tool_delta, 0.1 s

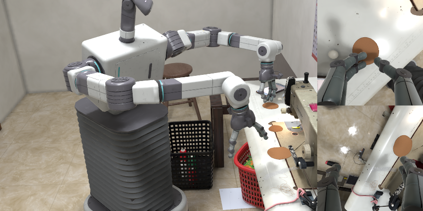R 254 794 1269, 19 98 10, 87 -21 44, 126, tips 0 -75 145, 12 73 147, -12 74 147. L 450 863 1780, -1 98 -19, -78 -12 -61, 16, tips 0 17 145, 12 -15 146, -12 -16 147. Camera 901, -4 43 90, 100 9 0

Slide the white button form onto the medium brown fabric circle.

R500500500t500500500i500500500m500499500 L503480488501499500511t500506500i500494500m500494500
